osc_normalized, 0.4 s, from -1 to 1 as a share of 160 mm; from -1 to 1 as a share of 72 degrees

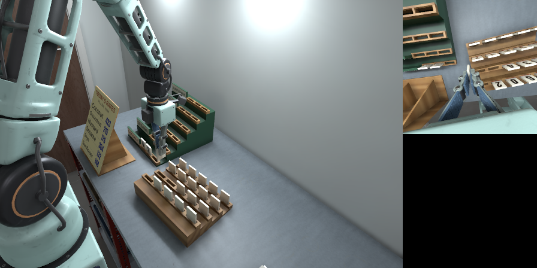R 390 202 984, -1 0 -100, 15 -99 0, 5. Base. Camera 84 -370 1511, 52 62 -58, 78 -62 5

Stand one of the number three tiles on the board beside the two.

[0.048, 0.228, -0.007, 0.005, -0.006, 0.573, 1.00, 0.000, 0.000, 0.000]
